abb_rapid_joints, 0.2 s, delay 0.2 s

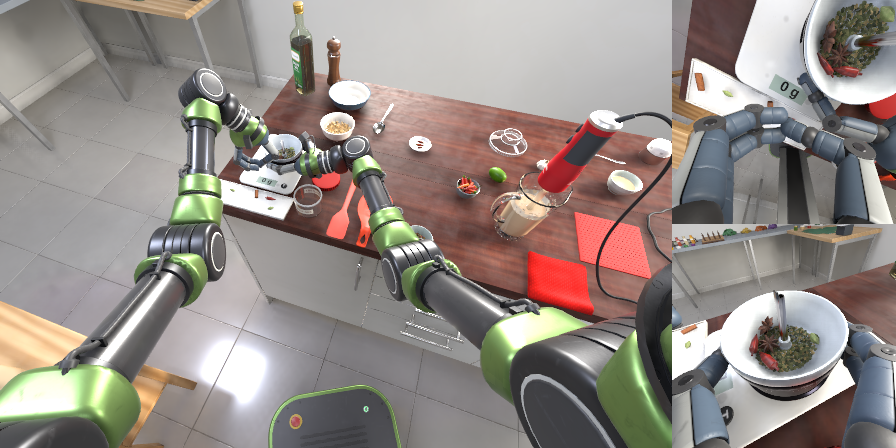R joints -6 36 56 73 -77 19, 788 36 59, 71 61 -35, 65 -76 0, 99, tips 0 -57 145, 12 59 147, -12 58 146. L joints -4 49 62 42 -106 104, 720 108 90, 0 0 -100, -6 -100 0, 0, tips 0 5 129, 12 -5 130, -12 -5 131. Torso joints 633. Base. Head -9 56. Camera 107 -10 696, 55 -8 -83, -15 -99 0
T_ROB_R: MoveAbsJ [-6.5,36.0,56.4,73.3,-77.2,19.3], vmax, fine, tool0;
T_ROB_R: g_MoveTo 98.8;
T_ROB_R: Set_thumb [0.0,-57.3,145.4];
T_ROB_R: Set_index [11.5,58.8,146.5];
T_ROB_R: Set_middle [-11.5,58.5,146.4];
T_ROB_L: MoveAbsJ [-3.8,49.1,61.9,41.8,-105.7,104.0], vmax, fine, tool0;
T_ROB_L: g_MoveTo 0.0;
T_ROB_L: Set_thumb [0.0,5.4,128.5];
T_ROB_L: Set_index [11.5,-5.2,130.2];
T_ROB_L: Set_middle [-11.5,-4.6,130.5];
Set_torso [632.9];
Set_base [0.0,0.0,0.0];
Set_head [-8.5,56.1];

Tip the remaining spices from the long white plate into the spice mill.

T_ROB_R: MoveAbsJ [-6.4,35.9,56.5,73.3,-77.2,19.4], vmax, fine, tool0;
T_ROB_R: g_MoveTo 84.2;
T_ROB_R: Set_thumb [0.0,-28.3,145.4];
T_ROB_R: Set_index [11.5,34.5,146.9];
T_ROB_R: Set_middle [-11.5,33.5,147.4];
T_ROB_L: g_MoveTo 0.4;
T_ROB_L: Set_thumb [0.0,4.2,128.4];
T_ROB_L: Set_index [11.5,-4.7,130.1];
T_ROB_L: Set_middle [-11.5,-4.1,130.4];
Set_base [-0.1,0.0,0.0];
